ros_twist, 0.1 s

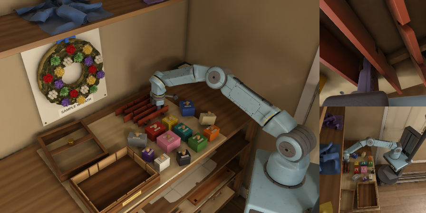R 718 -222 26, 3 0 -100, 69 -73 2, 72. Camera 244 956 1015, 29 -74 -60, -93 -37 0

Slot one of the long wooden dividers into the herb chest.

twist: {linear: {x: -0.067, y: -0.080, z: 0.000}, angular: {x: 0.00, y: 0.00, z: 0.00}}
gripper: {position: 0.072}
